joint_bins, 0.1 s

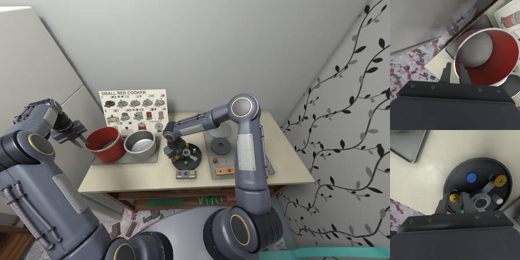R joints -2 54 33 97 -53 59 36, 451 -16 852, 0 0 -100, 47 -88 -1, 32. L joints 10 45 -19 51 -6 78 12, 578 438 965, -1 0 -100, 55 -83 0, 18. Torso joints 492. Base. Head -14 47. Camera 51 -19 1505, 66 -17 -74, -25 -97 0

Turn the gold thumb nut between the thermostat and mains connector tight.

133 131 135 128 122 133 91 73 128 128 128 128 128 128 128 43 128 128 128 128 128 128
